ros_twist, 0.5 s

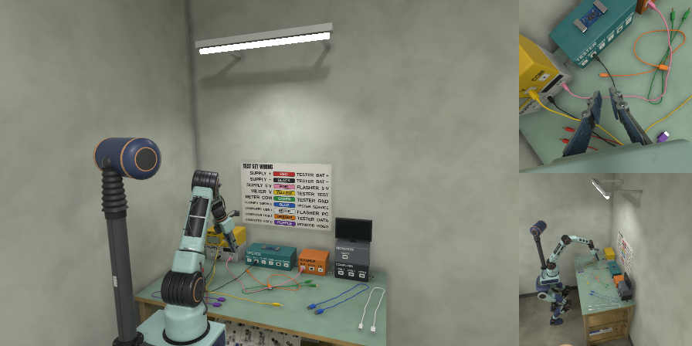R 625 118 895, 34 -17 -92, -47 -88 -1, 20. Base. Camera -755 -580 1510, 92 37 -15, 37 -93 -3

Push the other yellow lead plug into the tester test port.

twist: {linear: {x: -0.147, y: -0.214, z: -0.050}, angular: {x: 0.00, y: -0.01, z: -0.76}}
gripper: {position: 0.020}
cmd_vel: {linear: {x: 0.000, y: 0.000}, angular: {z: 0.000}}
